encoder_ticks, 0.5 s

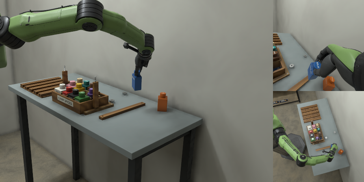R joints -33 110 75 41 109, 519 -482 206, 13 30 -94, 93 28 22, 23, tips 15 26 124, 24 64 125, 7 64 126, -10 43 56. Torso joints 717. Base. Camera -661 -1146 557, 83 47 -32, 50 -86 4
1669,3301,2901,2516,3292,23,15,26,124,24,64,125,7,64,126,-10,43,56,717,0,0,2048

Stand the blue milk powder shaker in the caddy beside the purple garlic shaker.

1675,3434,3049,2549,3286,9,16,38,121,23,58,124,6,59,124,-10,43,56,717,0,0,2048
